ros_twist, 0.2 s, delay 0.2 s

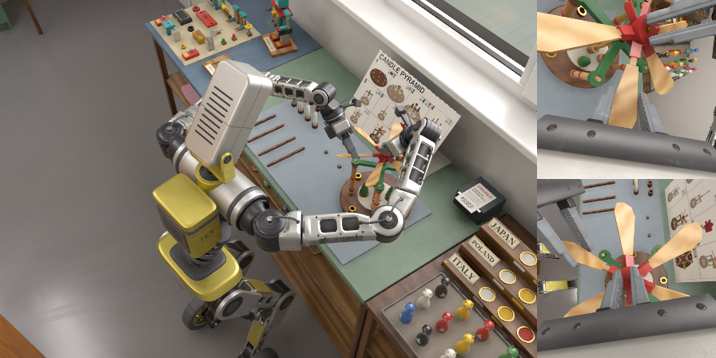R 535 -209 285, 2 58 -82, 100 -4 0, 13. L 460 -143 268, 1 -66 -75, -46 -67 58, 36. Base. Camera -423 -808 1508, 39 49 -78, 75 -66 -4

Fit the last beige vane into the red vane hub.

right_twist: {linear: {x: 0.000, y: 0.000, z: 0.000}, angular: {x: 0.00, y: 0.00, z: 0.00}}
right_gripper: {position: 0.013}
left_twist: {linear: {x: 0.012, y: -0.003, z: -0.001}, angular: {x: -0.01, y: -0.01, z: -0.05}}
left_gripper: {position: 0.026}
cmd_vel: {linear: {x: 0.000, y: 0.000}, angular: {z: 0.00}}
